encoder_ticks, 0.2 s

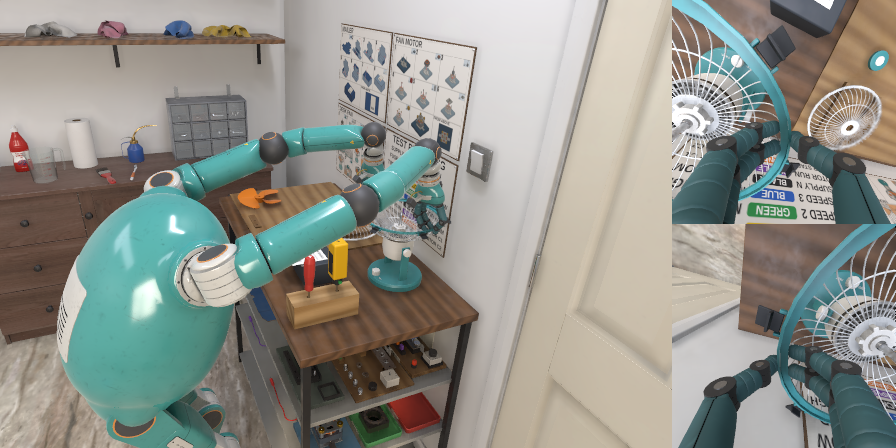R joints 128 36 -91 34 103 -89 -75, 709 -152 226, 20 -4 -98, -17 98 -7, 5, tips 0 -11 145, 12 12 147, -12 11 146. L joints 129 31 -82 43 -87 97 140, 665 77 227, 17 13 -98, -19 98 10, 6, tips 0 12 145, 12 -12 147, -12 -10 146. Torso joints 412. Base. Camera -149 -1028 821, 47 76 -44, 86 -51 3
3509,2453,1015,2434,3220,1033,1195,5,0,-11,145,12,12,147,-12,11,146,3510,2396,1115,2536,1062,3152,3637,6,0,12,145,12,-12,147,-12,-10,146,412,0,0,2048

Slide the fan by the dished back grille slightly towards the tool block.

3512,2461,1015,2449,3218,1032,1203,0,0,14,130,12,-9,136,-12,-9,136,3514,2402,1115,2547,1061,3158,3643,0,0,-13,130,12,10,136,-12,11,135,413,0,0,2048
